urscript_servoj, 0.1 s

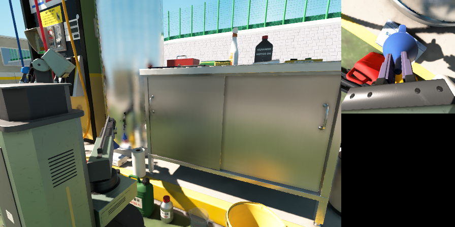R joints -45 201 201 0 -72 0, 659 603 267, 22 21 -95, 70 -71 0, 16. Torso joints 121. Base. Camera -429 -650 848, 86 47 -22, 48 -88 -2
servoj([-0.7812, 0.201, 0.201, -0.0038, -1.2604, 0.0061])
rq_move(211)
set_torso([0.121])
set_base([0.000, 0.000, 0.0000])

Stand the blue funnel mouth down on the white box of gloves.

servoj([-0.7811, 0.201, 0.201, -0.0038, -1.2589, 0.0060])
rq_move(220)
set_torso([0.092])
